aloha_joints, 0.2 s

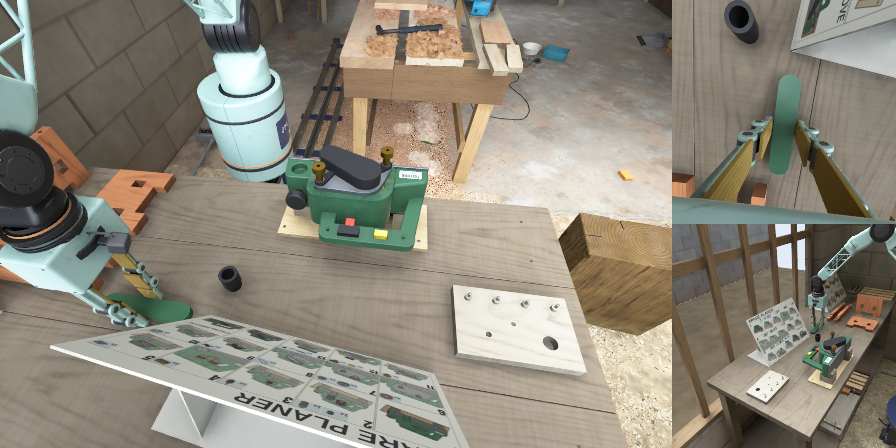R joints 85 42 95 0 43 95, 101 -816 27, 0 0 -100, -1 -100 0, 43. Torso joints 18. Camera 535 -1018 582, -13 62 -77, 99 16 -4
[1.484, 0.730, 1.665, 0.000, 0.748, 1.665, 0.24, 0.018]

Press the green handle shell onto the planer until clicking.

[1.483, 0.729, 1.667, 0.000, 0.746, 1.666, 0.02, 0.018]
